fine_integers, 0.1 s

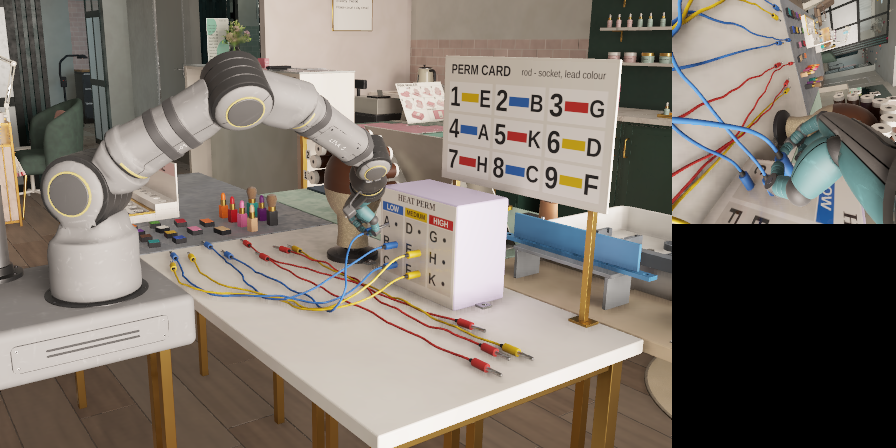R 595 38 119, 47 0 -88, 1 100 0, 4, tips 15 27 91, 16 49 92, 6 37 55. Base. Camera -204 -1055 486, 53 81 -25, 83 -55 0
59528,3801,11935,77,26516,2,375,1489,2658,9061,1556,4851,9195,553,3733,5503,0,0,0

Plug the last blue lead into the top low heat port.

60582,3858,11657,192,26515,-32,0,1555,3047,8921,1622,4449,8988,555,3732,5514,1,-2,0
